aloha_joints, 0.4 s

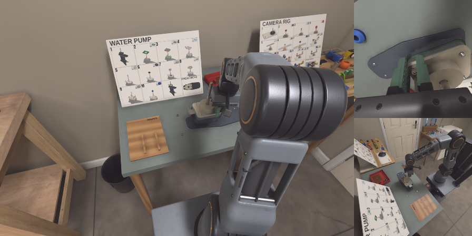R joints 21 10 112 2 58 -10, 432 -138 98, 2 3 -100, 21 98 3, 15. Torso joints 424. Base. Head -14 49. Camera 16 147 590, 64 -16 -75, -25 -97 0
[0.369, 0.170, 1.949, 0.036, 1.014, -0.180, 0.16, 0.424, 0.000, 0.000, 0.000, -0.249, 0.848]

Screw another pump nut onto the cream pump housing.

[0.396, 0.193, 1.919, 0.041, 1.023, -1.119, 0.16, 0.424, 0.000, 0.000, 0.000, -0.249, 0.848]
